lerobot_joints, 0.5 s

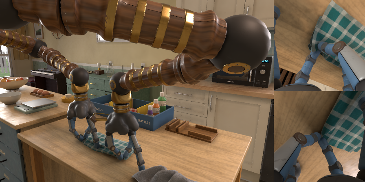R joints 57 81 -121 132 61 -74 95, 442 -208 22, 0 0 -100, 97 -23 0, 0, tips 0 -9 180, 116 0 177, 0 10 180, -116 0 177. L joints 32 79 -116 125 65 -76 -90, 450 43 22, 0 0 -100, 99 -15 0, 0, tips 0 8 178, 116 0 177, -1 -11 178, -115 0 177. Torso joints 413. Base. Camera -70 -678 437, 77 60 -23, 61 -79 0
{"right_j1.pos": 56.9, "right_j2.pos": 81.1, "right_j3.pos": -121.5, "right_j4.pos": 132.5, "right_j5.pos": 61.0, "right_j6.pos": -74.1, "right_j7.pos": 95.4, "right_grip.pos": 0, "right_thumb_x.pos": 0.0, "right_thumb_y.pos": -9.2, "right_thumb_z.pos": 179.6, "right_index_x.pos": 115.7, "right_index_y.pos": -0.1, "right_index_z.pos": 176.8, "right_middle_x.pos": -0.3, "right_middle_y.pos": 9.7, "right_middle_z.pos": 179.5, "right_ring_x.pos": -115.8, "right_ring_y.pos": -0.2, "right_ring_z.pos": 177.0, "left_j1.pos": 32.3, "left_j2.pos": 78.6, "left_j3.pos": -116.5, "left_j4.pos": 125.0, "left_j5.pos": 64.8, "left_j6.pos": -75.6, "left_j7.pos": -90.0, "left_grip.pos": 0, "left_thumb_x.pos": 0.0, "left_thumb_y.pos": 8.2, "left_thumb_z.pos": 178.4, "left_index_x.pos": 115.8, "left_index_y.pos": 0.2, "left_index_z.pos": 176.7, "left_middle_x.pos": -0.9, "left_middle_y.pos": -10.7, "left_middle_z.pos": 178.2, "left_ring_x.pos": -115.4, "left_ring_y.pos": -0.2, "left_ring_z.pos": 176.8, "t1.pos": 413.0, "forward.pos": 0.0, "left.pos": 0.0, "turn_left.pos": 0.0}

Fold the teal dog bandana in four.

{"right_j1.pos": 56.8, "right_j2.pos": 80.7, "right_j3.pos": -121.7, "right_j4.pos": 131.9, "right_j5.pos": 60.7, "right_j6.pos": -73.9, "right_j7.pos": 95.2, "right_grip.pos": 0, "right_thumb_x.pos": 0.0, "right_thumb_y.pos": 20.3, "right_thumb_z.pos": 158.9, "right_index_x.pos": 115.8, "right_index_y.pos": -0.1, "right_index_z.pos": 176.7, "right_middle_x.pos": -0.3, "right_middle_y.pos": -30.6, "right_middle_z.pos": 147.7, "right_ring_x.pos": -115.7, "right_ring_y.pos": -0.2, "right_ring_z.pos": 177.1, "left_j1.pos": 32.2, "left_j2.pos": 78.4, "left_j3.pos": -116.8, "left_j4.pos": 124.4, "left_j5.pos": 64.5, "left_j6.pos": -75.3, "left_j7.pos": -90.3, "left_grip.pos": 0, "left_thumb_x.pos": 0.0, "left_thumb_y.pos": -18.4, "left_thumb_z.pos": 159.5, "left_index_x.pos": 115.8, "left_index_y.pos": 0.2, "left_index_z.pos": 176.9, "left_middle_x.pos": 0.3, "left_middle_y.pos": 25.5, "left_middle_z.pos": 149.3, "left_ring_x.pos": -115.6, "left_ring_y.pos": -0.2, "left_ring_z.pos": 177.3, "t1.pos": 412.8, "forward.pos": 0.0, "left.pos": 0.1, "turn_left.pos": 0.0}
